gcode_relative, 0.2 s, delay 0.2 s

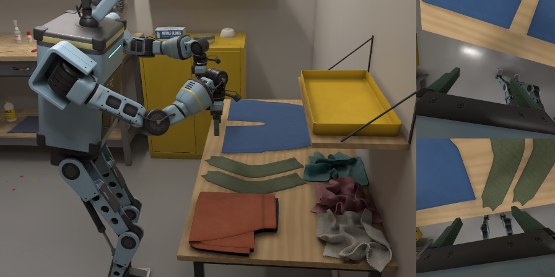R 499 5 950, 0 0 -100, 0 -100 0, 110. L 395 447 957, 0 0 -100, 0 -100 0, 110. Base. Camera 614 -1636 1717, -8 89 -45, 100 8 -4

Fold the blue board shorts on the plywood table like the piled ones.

M100 (base) 7.8 30.2 -1.4
